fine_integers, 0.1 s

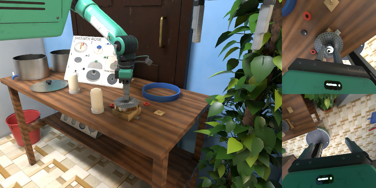R 357 -322 1118, 1 -1 -100, 0 -100 1, 110. L 441 82 841, -1 0 -100, -72 -69 0, 28. Camera -37 -487 1167, 65 65 -39, 71 -70 1
35660,-32241,111788,31335,16,127,11000,44148,8191,84105,28857,-12337,-72,2842

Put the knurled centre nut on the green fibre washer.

35668,-32159,111808,31334,31,125,11000,44239,8458,83954,28834,-12607,-48,1920
